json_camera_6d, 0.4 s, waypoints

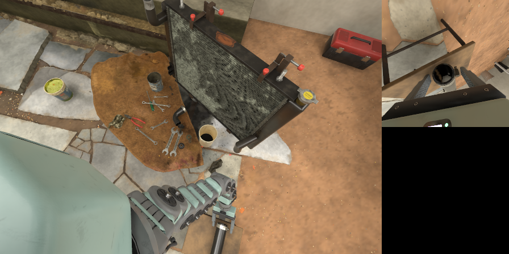R 175 553 953, -2 93 35, 90 17 -39, 88. Base. Camera 1322, 0 -36 -93
{"arm": {"position": [0.175, 0.553, 0.953], "rotation": [0.426, -0.313, 0.849, 0.904, 0.168, -0.393], "gripper": 0.088}, "base": [0.000, 0.000, 0.000]}

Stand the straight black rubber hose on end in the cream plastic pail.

{"arm": {"position": [0.176, 0.553, 0.953], "rotation": [0.427, -0.315, 0.848, 0.904, 0.168, -0.393], "gripper": 0.048}, "base": [0.000, 0.000, 0.000]}
